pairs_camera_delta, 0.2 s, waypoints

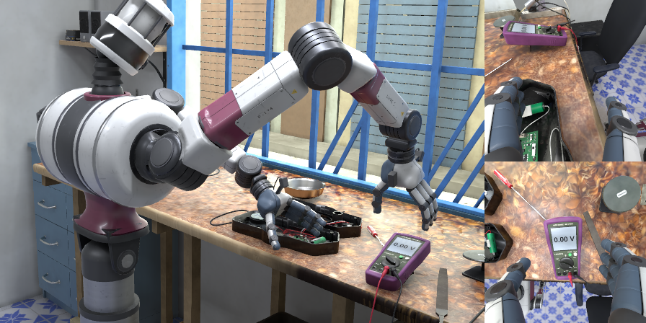R 381 123 1449, 14 89 43, 79 16 -60, 112, tips 0 -66 145, 23 64 147, 0 64 147, -23 64 146. L 144 192 1598, 54 70 -46, -79 25 -55, 126, tips 0 76 145, 23 -74 147, 0 -74 147, -23 -74 147. Camera 1591, 2 -97 -23

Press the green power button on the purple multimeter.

R: grip=-1 thumb thumb_x=+0 thumb_y=+0 thumb_z=+0 index index_x=+0 index_y=+1 index_z=+0 middle middle_x=+0 middle_y=+0 middle_z=+0 ring ring_x=+0 ring_y=+0 ring_z=+0 | L: position x=+1 y=+5 z=+1 rotation rx=+0.0 ry=-0.2 rz=+0.0 thumb thumb_x=+0 thumb_y=+0 thumb_z=+0 ring ring_x=+0 ring_y=+0 ring_z=+0
